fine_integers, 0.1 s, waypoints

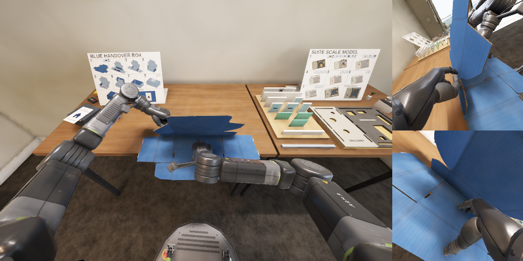R 416 23 807, 14 2 -99, 98 15 15, 96, tips 14 -13 122, 21 106 124, 5 109 125, -13 107 122, -28 104 102. L 528 179 859, -23 -18 -96, -12 98 -16, 0, tips 33 -78 95, 29 -112 120, 6 -40 64, -10 -37 59, -22 -37 55. Base. Head 4 43. Camera 118 6 1326, 67 5 -74, 6 -100 -1
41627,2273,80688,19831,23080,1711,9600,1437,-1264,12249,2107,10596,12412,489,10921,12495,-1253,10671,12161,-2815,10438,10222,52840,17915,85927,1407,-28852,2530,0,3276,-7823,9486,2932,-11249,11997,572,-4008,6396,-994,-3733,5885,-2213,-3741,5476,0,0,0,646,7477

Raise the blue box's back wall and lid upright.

41056,2202,78989,19643,23068,1881,8997,1492,-1200,12307,2112,10562,12425,589,9221,12795,-1256,10666,12164,-2816,10434,10224,50378,17255,85427,2224,-28037,787,0,3334,-7805,9452,3030,-11136,12000,570,-4009,6387,-1005,-3728,5851,-2202,-3715,5493,-11,-50,-1,587,7398
